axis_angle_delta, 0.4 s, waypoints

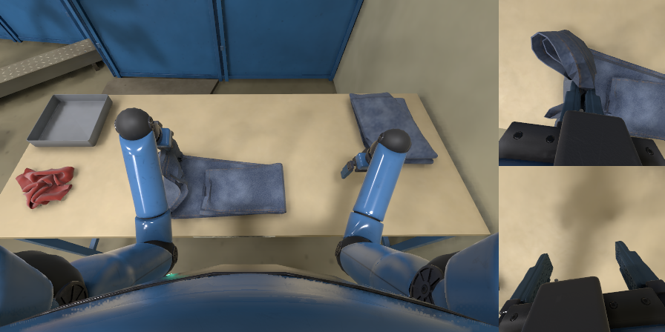R 482 -392 912, 9 0 -100, 0 -100 0, 94. L 521 274 1035, 39 7 -92, 2 -100 -7, 10. Base. Head 0 60. Camera 97 0 1641, 50 0 -87, 0 -100 0

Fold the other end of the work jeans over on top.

right position: -0.1 0.0 0.0
left position: 0.0 -5.0 2.0; rotation: 0.19 -0.98 0.02 5.3; gripper: 0.8
base: 0.0 0.0 0.0
head: -0.1 0.0
